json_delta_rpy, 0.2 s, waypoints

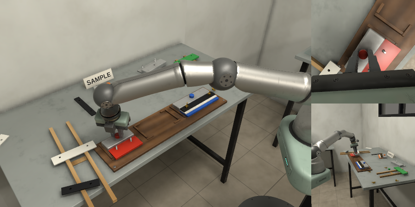R 748 106 55, 0 -26 -97, -100 3 -1, 21. Camera 481 813 768, 13 -78 -61, -99 -17 0

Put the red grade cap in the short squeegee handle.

{"arm": {"position": {"x": 0.0, "y": 0.0, "z": -1.1}, "grip": 0.29}}
